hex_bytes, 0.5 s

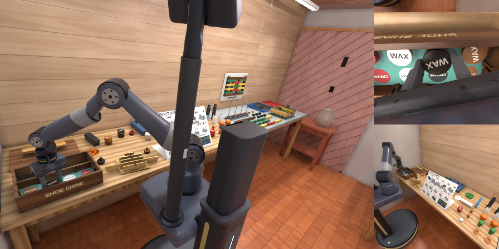R -505 621 650, 0 100 0, -55 0 -84, 48. Base. Camera 688, 5 39 92, 99 -12 0

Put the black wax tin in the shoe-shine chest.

8077FB9828008008009B3800800800
